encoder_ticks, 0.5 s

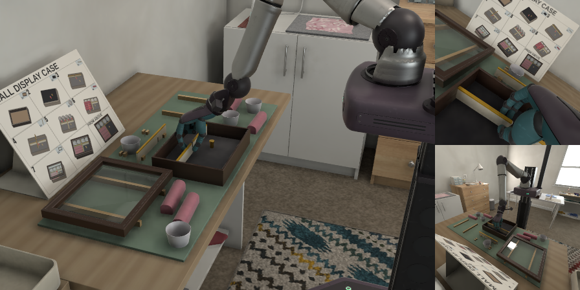R joints 22 69 20 101 -10 -25 -12, 587 17 847, 7 15 -99, 99 8 8, 16, tips 15 31 124, 24 62 125, 7 62 126, -10 41 62, -22 40 56. Torso joints 818. Base. Camera 55 1248 1599, 30 -82 -49, -94 -34 0
2301,2832,2275,3192,1929,1765,1910,16,15,31,124,24,62,125,7,62,126,-10,41,62,-22,40,56,818,0,0,2048

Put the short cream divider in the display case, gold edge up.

2242,2732,2234,3208,2001,1816,1908,19,15,29,124,24,64,125,6,64,125,-10,41,66,-22,40,58,818,0,0,2048
